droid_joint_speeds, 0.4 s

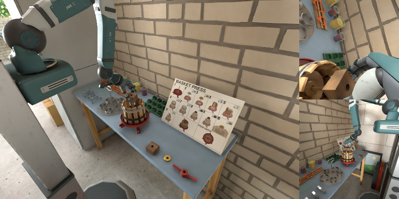R joints 9 60 136 -58 -35, 437 -64 1039, 12 -36 -92, 95 31 0, 50, tips 15 11 125, 24 77 125, 7 76 125. Torso joints 968. Base. Camera -130 -664 1535, 65 53 -55, 59 -80 -7

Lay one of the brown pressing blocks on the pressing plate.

[0.02, 0.12, -0.11, 0.03, 0.14, 0.63, 0.000, 0.000, 0.000, 0.000, 0.000, 0.000, 0.000, 0.000, 0.000, 0.000, 0.000, 0.000, 0.000]
